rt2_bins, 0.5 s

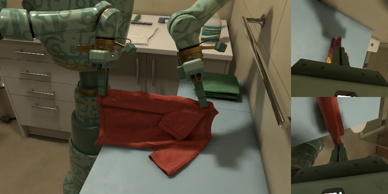R 372 46 139, 34 -15 -93, 85 -38 37, 4. L 488 315 143, 47 19 -86, 85 -37 38, 4. Base. Camera 1010 45 539, -81 17 -56, 20 98 0

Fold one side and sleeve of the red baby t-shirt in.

0 114 135 114 125 123 128 255 113 135 113 125 123 128 255 128 128 128
